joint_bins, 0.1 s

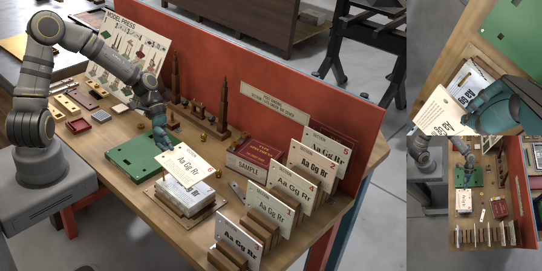R joints -44 33 -60 121 -30 45 -71, 351 -230 1018, -17 -98 -8, -2 8 -100, 0, tips 14 33 104, 17 44 105, 3 44 104. Torso joints 593. Base. Camera -235 -949 1765, 56 57 -60, 72 -69 3

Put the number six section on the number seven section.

130 132 131 128 129 125 130 0 128 128 128 128 128 128 128 128 128 128 128 128 128
